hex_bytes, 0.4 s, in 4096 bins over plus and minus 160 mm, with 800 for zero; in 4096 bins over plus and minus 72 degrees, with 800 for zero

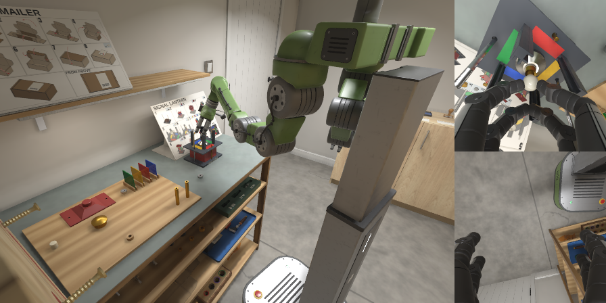R 636 546 1117, 0 100 0, -76 0 -65, 126, tips 18 -74 147, 18 74 147, -18 74 147, -18 -74 147. L -124 483 1093, -37 93 -1, 1 -1 -100, 13, tips 18 15 146, 18 -15 146, -18 -6 146, -18 4 145. Base. Camera 635, 1 48 88, 100 -3 0

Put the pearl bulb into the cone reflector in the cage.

80080080080080080000080080080080080080080080080080080080082D78C7F09C37F8C62FFB800800800800800800800800800800800800800800800
